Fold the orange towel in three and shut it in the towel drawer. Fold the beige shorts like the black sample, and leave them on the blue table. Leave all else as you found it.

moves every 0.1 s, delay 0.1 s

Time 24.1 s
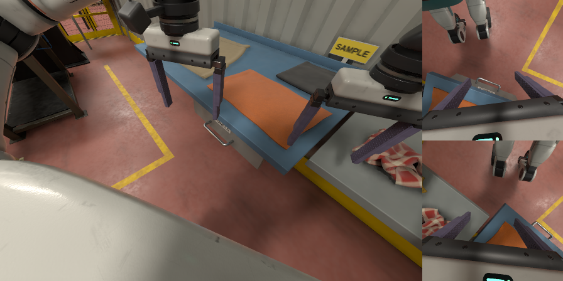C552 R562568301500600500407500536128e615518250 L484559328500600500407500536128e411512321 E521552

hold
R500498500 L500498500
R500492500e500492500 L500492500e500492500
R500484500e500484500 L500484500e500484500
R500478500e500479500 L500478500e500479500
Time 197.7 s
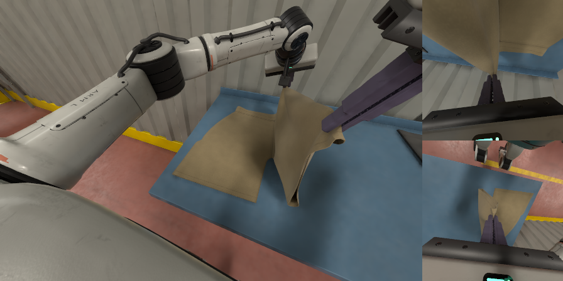C546 R547537299487596526407479532003e610510245 L570558387544570556410531531003e472523322 E524546

R482500506e491485503 L484497506
R477501507e487488509 L485501505499500499500
R472504510 L484506505499500498500
R469508512 L482509506499500498500
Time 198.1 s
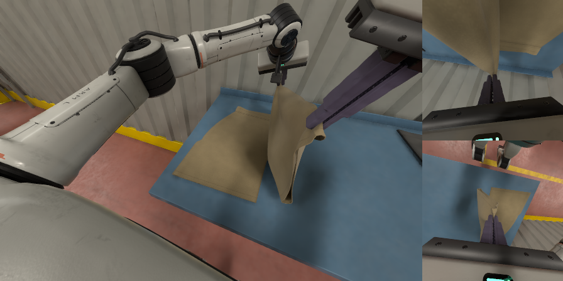C546 R540537301488596526407479532003e606505248 L564557390544570556410532530003e466522325 E524546

R466512512 L481511507499500498500
R466516511501500501500 L481512506499500498500
R468520511 L481514506499500497500
R469522511 L482515506
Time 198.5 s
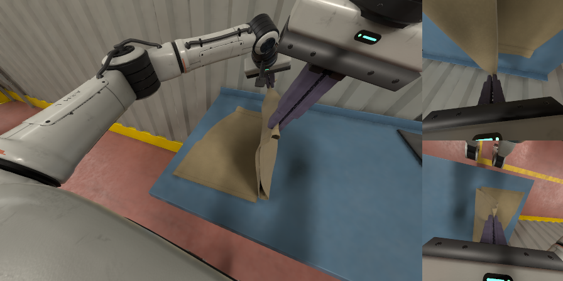C546 R526542306488596526407479532003e597504257 L556561392546570555411535530003e456526328 E524546

R471524510501500500500 L483515506499500498500
R473524509 L484515505499500498500e482507503
R474524509 L484515505499500497500e480507502
R474525509501500501500 L485515505
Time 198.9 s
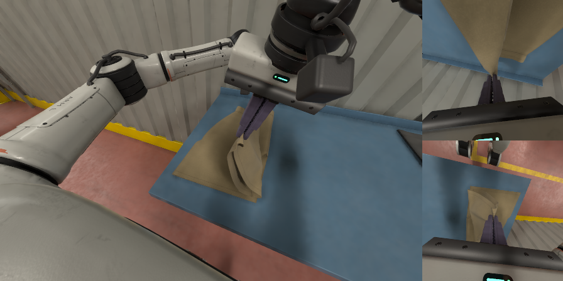C546 R513553311488595527407479532003e588507265 L548568395548569554412538529003e447531330 E524546

R475525509 L485516506499500498500
R475524509 L485514506499500497500
R474525509501500501500 L484516505
R475526509 L484516505500500498500
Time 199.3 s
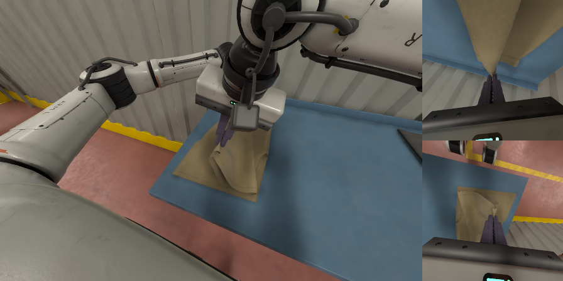C546 R501564315487595528408479531003e580511271 L541575397551568553414542529003e439534330 E524546

R477526508501500500500 L485517505499500497500
R478526507 L487516505
R480526506 L488516504499500498500
R483524506501500501500 L490515503
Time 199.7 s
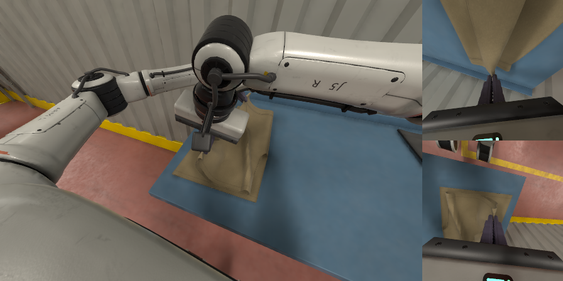C546 R491576318488595528407479531003e570516276 L535582400553567553415545528003e432539329 E524546

R487522504 L492514503500500498500
R491518503 L494511502
R495510502 L497506501
L499502500
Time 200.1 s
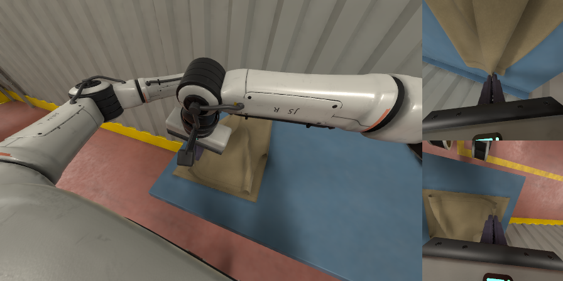C546 R485585320487595529408478531003e565521278 L531588401554565553416547528003e429543329 E524546

hold
hold
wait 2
R492508501 L496504501500500499500e497498500
R485516503 L493509503
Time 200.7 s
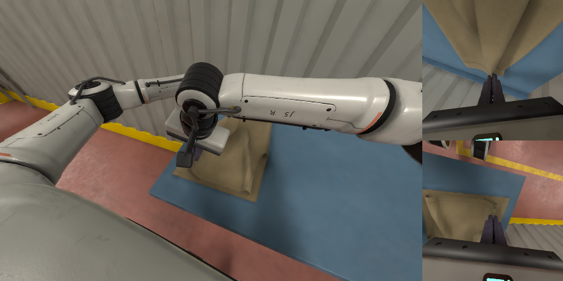C546 R484586321487595529408478531003e565521278 L531589401554566553416547528003e429543329 E524546

R486520503501500500500 L493513503499500498500
R492520502 L495514502
R497519501 L497512501500500499500
R497516501 L499511500500500499500
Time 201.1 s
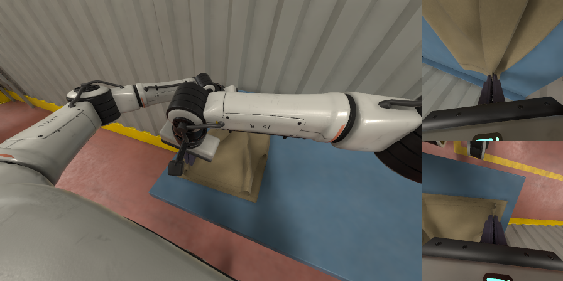C546 R479594322487595530408478531003e560525279 L528594402556565552417549528003e427545328 E524546

R499513500 L499510500
R500511500 L500507500
R500506500
hold
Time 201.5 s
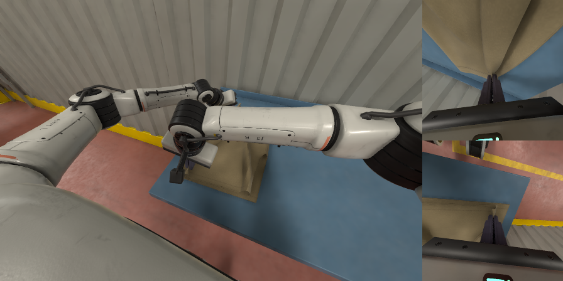C546 R479601322487595530408478531003e559528280 L528598402556564552418550528003e426547328 E524546

L499500500
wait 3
L499499500500500500537
R500501500 L498498501
L495496503
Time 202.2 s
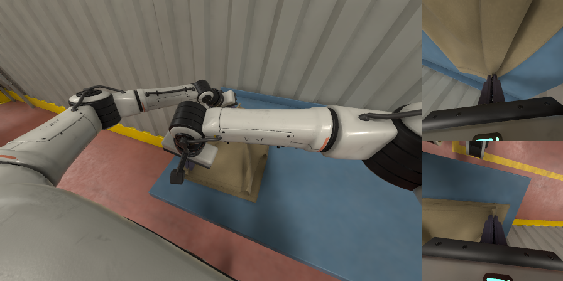C546 R479601322487595530408478531003e559528280 L527598402556564552418549528003e426547328 E524546

L491493504
L487488503500500501500
L484482501501500503500
L480474499500501506500
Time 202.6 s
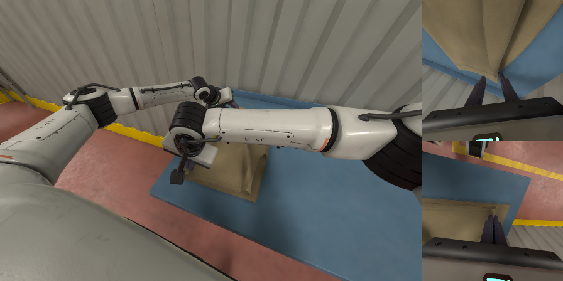C546 R479601322487595530408478531003e559528280 L524595403556565552417549528040e423546327 E524546

L476469497498502508500
L472466494498502510500
L470469491498502511500e487475498
L480481494498502507500
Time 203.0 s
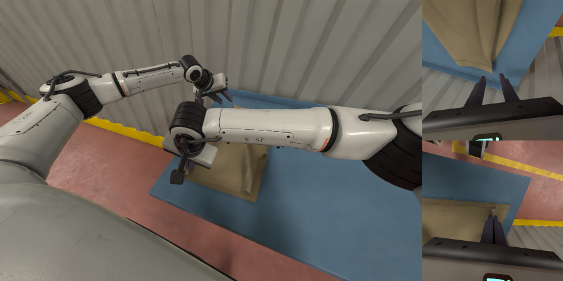C546 R479601322487595530408478531003e559528280 L513582402549571550413539529040e417538327 E524546

L493494498
hold
hold
hold
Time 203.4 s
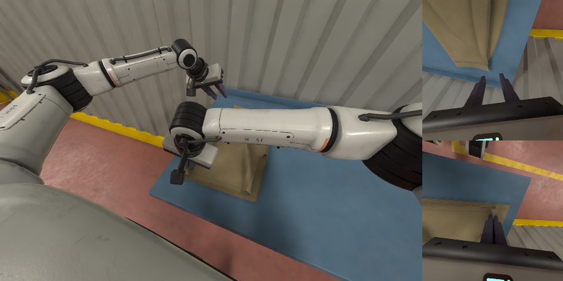C546 R479601322487595530408478531003e559529280 L508577400545575548411534530040e415534326 E524546

hold
R501500500 B500500502
L498500500 B500500504
R501500501 L496500500500499500500 B500500505
R502501501500501500500 L496500500 B500500506
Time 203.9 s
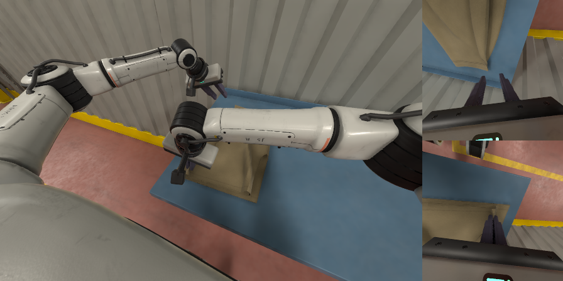C546 R479601322487595530408478531003e559528280 L507577400545575548411534530040e415534326 E524546

R504501500 L496500501 B500500508
R505501500500501500500 L496500501 B500500509
R505501500500502500500 L495500500500499500500 B500500511
R506501500500502500500 L496500500 B500500512
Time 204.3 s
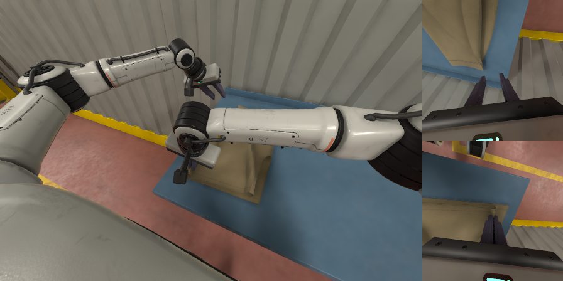C546 R481601322488595530408478533003e561528279 L506577401545575549411534529040e414534326 E524546

R507501501500502500500 L496500501 B500500513
R508501501500502500500 L496500501500499500500 B500500515
R509501501500503500500 L496500500 B500500516
R510501501500503500500 L496500500 B500500517
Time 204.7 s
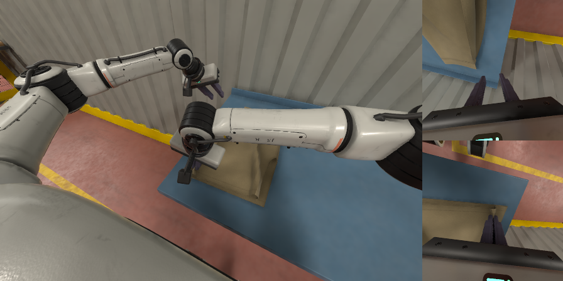C546 R484601322489595531409478536003e563528279 L504577401544575550410534528040e413534326 E524546

R512500501500503500500 L496500501 B500500518
R513500501500503500500 L497501500 B500500519
R513500500500503500500 L497500500500499500500 B500500520
R514500500500504500500 L497500500 B500500521
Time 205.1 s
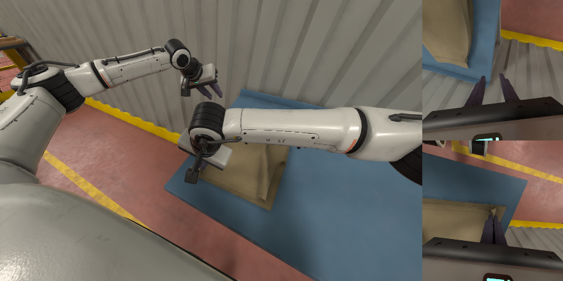C546 R490601323490594531411478540003e567528278 L502577401544575550410534527040e412534325 E524546

R514500499500504500500 L497500501 B500500522
R514500499500504500500 B500500522
R515500499500504500500 L498500500 B500500523
R516501499500504500500 B500500523
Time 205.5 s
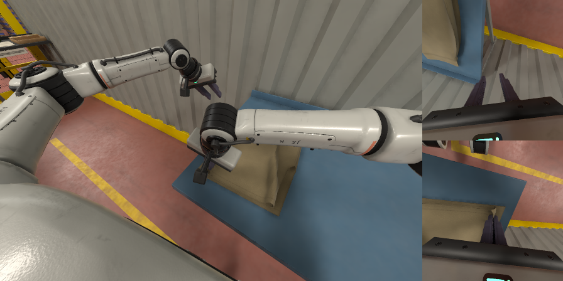C546 R496601323492594532414477546003e572527277 L501577401544575550410534527040e412534325 E524546

R517501498500505500500 L498500500 B500500524
R517500498499505500500 B500500524
R517500498499504500500 L499500500500499500500 B500500524
R517500497500504500500 B500500524
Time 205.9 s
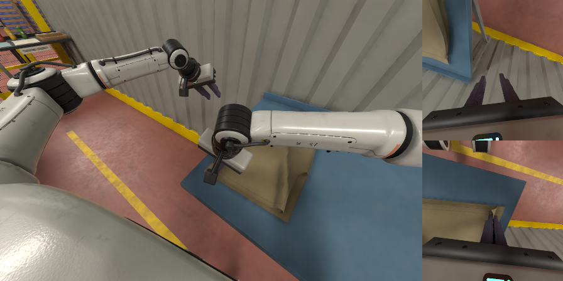C546 R504601322495595532417478552003e577527275 L501577401543575550410535527040e411534325 E524546

R517500497500505500500 B500500524
R517500497500505500500 B500500524
R517500497500505500500 B500500524
R517500496500505500500 B500500524
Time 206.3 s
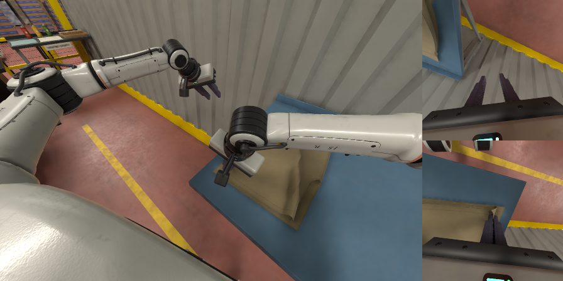C546 R511601320497595533421478557003e583526272 L501577401543575550410534526040e411534325 E524546

R516500496500504500500 B500500523
R516500496500504500500 L501500500 B500500522
R516500495500505500500 L502500500 B500500522
R516500495500505500500 L502500500500501501500 B500500521
